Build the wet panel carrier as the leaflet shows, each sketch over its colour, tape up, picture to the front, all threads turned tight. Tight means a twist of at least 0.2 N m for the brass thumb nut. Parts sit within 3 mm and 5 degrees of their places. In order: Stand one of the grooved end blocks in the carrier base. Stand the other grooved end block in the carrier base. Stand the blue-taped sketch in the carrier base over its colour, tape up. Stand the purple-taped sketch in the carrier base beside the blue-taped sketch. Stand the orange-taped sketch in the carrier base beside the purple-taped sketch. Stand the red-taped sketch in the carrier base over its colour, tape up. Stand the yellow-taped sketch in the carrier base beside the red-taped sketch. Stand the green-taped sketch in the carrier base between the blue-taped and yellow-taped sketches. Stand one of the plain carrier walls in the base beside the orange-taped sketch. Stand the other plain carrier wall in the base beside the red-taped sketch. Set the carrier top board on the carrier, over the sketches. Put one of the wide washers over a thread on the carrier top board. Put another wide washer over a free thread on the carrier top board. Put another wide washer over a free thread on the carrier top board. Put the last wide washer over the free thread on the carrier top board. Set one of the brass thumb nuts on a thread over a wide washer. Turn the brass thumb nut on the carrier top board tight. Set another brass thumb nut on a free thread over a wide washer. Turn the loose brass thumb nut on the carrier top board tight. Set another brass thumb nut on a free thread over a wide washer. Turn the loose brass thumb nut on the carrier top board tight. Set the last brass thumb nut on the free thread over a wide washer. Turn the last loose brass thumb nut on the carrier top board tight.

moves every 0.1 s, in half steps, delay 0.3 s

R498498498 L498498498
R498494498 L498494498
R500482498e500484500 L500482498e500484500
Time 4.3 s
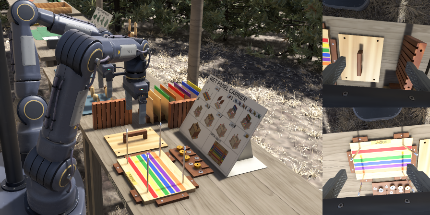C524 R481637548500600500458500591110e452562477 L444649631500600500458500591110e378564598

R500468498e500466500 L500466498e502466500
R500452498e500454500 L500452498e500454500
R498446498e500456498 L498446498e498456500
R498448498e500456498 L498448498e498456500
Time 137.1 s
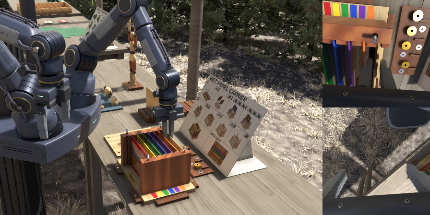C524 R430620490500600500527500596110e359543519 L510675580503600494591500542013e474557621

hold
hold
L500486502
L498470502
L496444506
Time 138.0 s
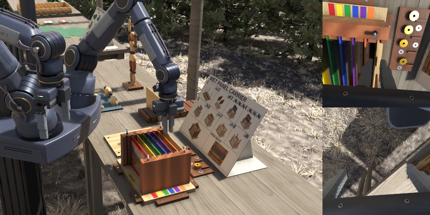C524 R430620490500600500527500596110e359543519 L510667581503600494591500542013e471554623

L480496618
L479508624
L481510624502500502500
L480510620
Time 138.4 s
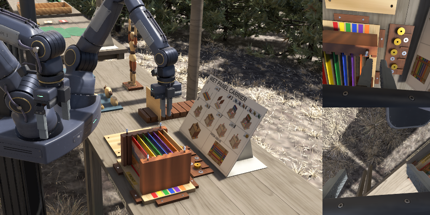C524 R430620490500600500527500596110e359543519 L508658597503600495591500542013e464546636

L478510620
L479510624502500500500
L479508622504500500500
L479508622504500502500
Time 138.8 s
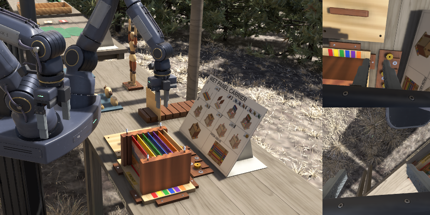C524 R430620490500600500527500596110e360543519 L504660622502600495591500542024e459543650

L479510622
L479510622
L480510620502500500500
L480508620
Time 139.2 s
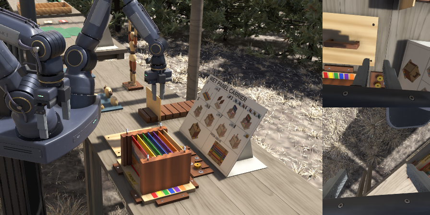C524 R430620490500600500527500596110e360543519 L499662648501600497591500542024e453542661

L480510620504500502500
L478510620
L478510620
L480508612
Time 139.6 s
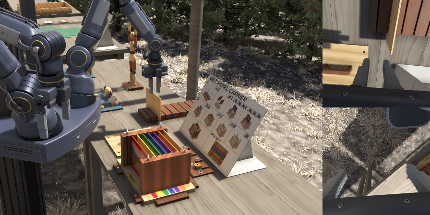C524 R430620490500600500527500596110e360543519 L495665673501600497591500542024e449543669

L485506597502502500500
L489504567
L493504541502500502500
L495502518
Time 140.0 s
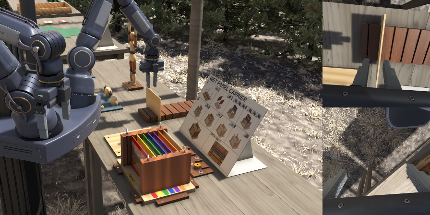C524 R430620491500600500527500596110e360543519 L491667697500600499591500542024e449545676

L498500506
hold
hold
hold
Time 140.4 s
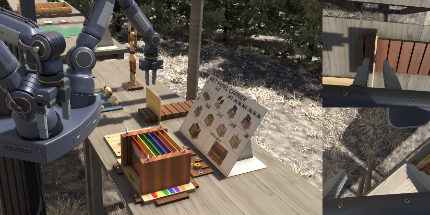C524 R430620491500600500527500596110e360543519 L490668705499600499591501542024e450547678

hold
L498498496
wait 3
L500510500
L498522500
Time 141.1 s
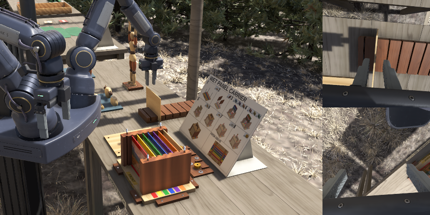C524 R430620491500600500527500596110e360543519 L490667704499600500591501542024e450547678

L498536500
L498542500
L498538500
L498526498
L498514498
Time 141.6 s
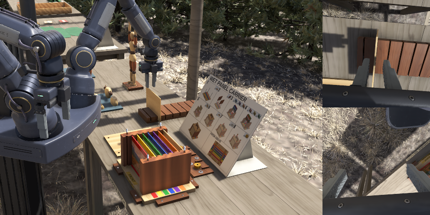C524 R430620491500600500527500596110e360543519 L490670704499600500591501542024e452549679

hold
hold
L498498500500500498476
hold
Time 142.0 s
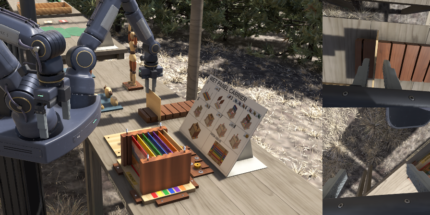C524 R430620491500600500527500596110e360543519 L490678704499600500591501542024e456553681

hold
hold
hold
hold
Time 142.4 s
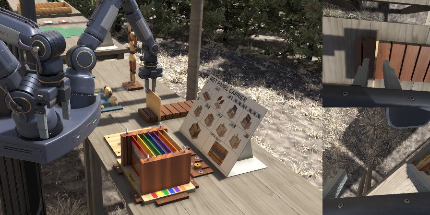C524 R430620491500600500527500596110e360543519 L490678704500600500591500542024e456552682

hold
hold
L498486500e497492490
L498470500
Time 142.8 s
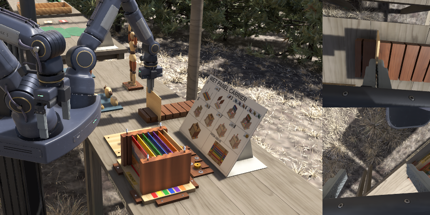C524 R430620491500600500527500596110e360543519 L490678704500600500591500542002e456552682

L498448498
L498432498
L498416498
L498412496
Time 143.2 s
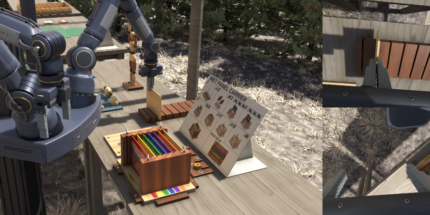C524 R430620491500600500527500596110e360543519 L490675704500600500591500542002e455551680

L496414474
L494418448
L490442415498500500500
L486466391
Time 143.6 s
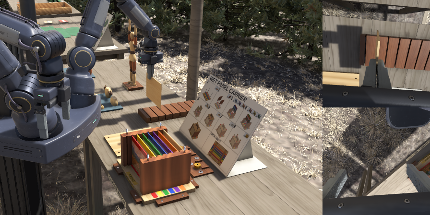C524 R430620491500600500527500596110e360543519 L490657703500600500591500542002e444544675

L485480377
L485482377498500500500
L485480377
L487480377
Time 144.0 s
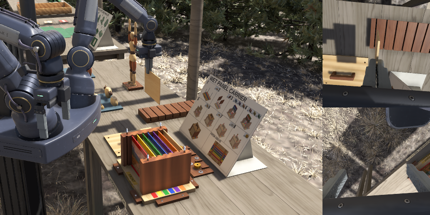C524 R430620490500600500527500596110e360543519 L488646684500600499591500542002e430538671

L487482375496500498500
L485482377
L485480375
L487482377
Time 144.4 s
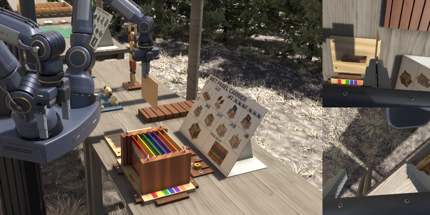C524 R430620490500600500527500596110e360543519 L485643659501600499591500542002e423537670

L487482377
L487482377496500500500
L487480375
L487482377
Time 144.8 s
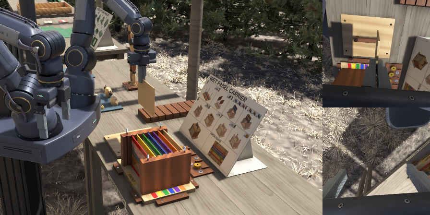C524 R430620490500600500527500596110e360543519 L482639633502600498591499542002e426537670

L485482375
L485480375
L487480377496500498500
L487480375
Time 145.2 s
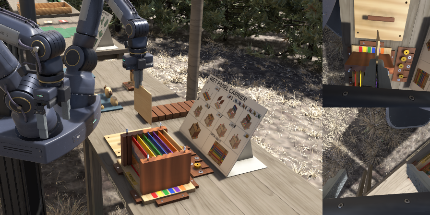C524 R430620490500600500527500596110e360543519 L480635610502600497591500542002e437538665

L485482377
L485486381
L490518415
L494550448
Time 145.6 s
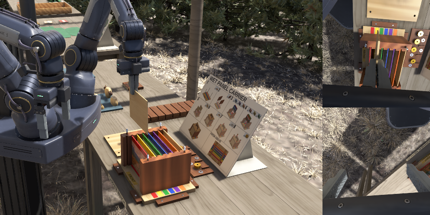C524 R430620490500600500527500596110e359543519 L477631581502600496591500542002e449539652

L497556480
L498540496
L498520502
hold
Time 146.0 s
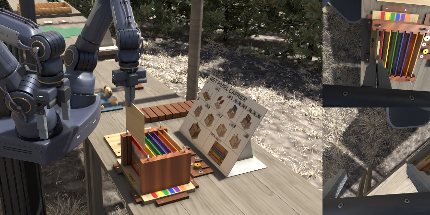C524 R430620490500600500527500596110e359543519 L475637564502600496591500542002e458543636

hold
hold
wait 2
L498498506
hold
